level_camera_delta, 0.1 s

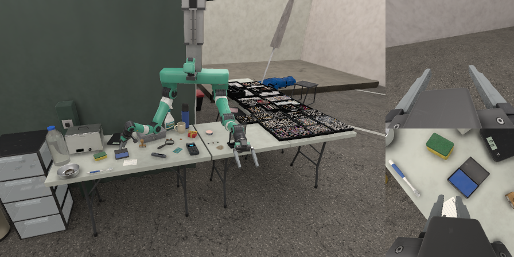R -552 928 1487, -43 87 24, 49 0 87, 25. L 281 694 935, 9 34 -93, -100 0 -10, 80. Base. Camera 1814, 0 46 89, 100 0 0

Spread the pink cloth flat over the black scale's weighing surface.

R500500500500500500500 L500500500 B481562489
